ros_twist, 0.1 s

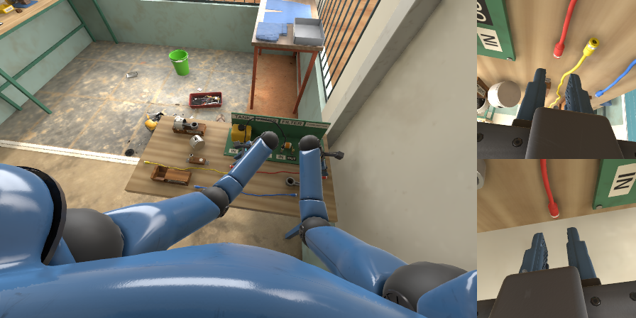R 543 -329 72, 1 -57 -82, 100 2 0, 26. L 535 82 72, -1 58 -82, -100 -2 0, 26. Base. Camera 97 10 820, 51 7 -85, 14 -99 0

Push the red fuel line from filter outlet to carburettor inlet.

right_twist: {linear: {x: 0.000, y: 0.000, z: 0.000}, angular: {x: 0.00, y: 0.00, z: 0.00}}
right_gripper: {position: 0.026}
left_twist: {linear: {x: 0.000, y: 0.000, z: 0.000}, angular: {x: 0.00, y: 0.00, z: 0.00}}
left_gripper: {position: 0.026}
cmd_vel: {linear: {x: 0.000, y: 0.000}, angular: {z: 0.00}}
